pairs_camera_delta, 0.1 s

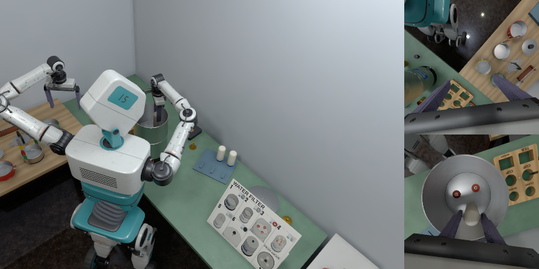R -261 -110 1885, -11 68 72, -30 -72 63, 56. L -708 -149 1676, -11 69 72, -99 -4 -12, 128. Base. Camera 1586, 11 -69 -72

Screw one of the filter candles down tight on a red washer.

R: position x=-1 y=-1 z=+0 rotation rx=+2.6 ry=-16.6 rz=-17.6
